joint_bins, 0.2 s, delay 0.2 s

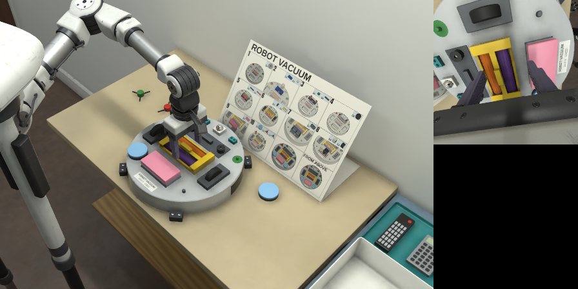R joints 3 107 90 115 74 83 -3, 449 -389 930, 0 1 -100, -91 40 0, 72. Torso joints 604. Base. Camera -394 -817 1906, 65 26 -72, 37 -93 0

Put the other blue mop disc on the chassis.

154 124 134 91 130 132 139 181 128 128 128 128
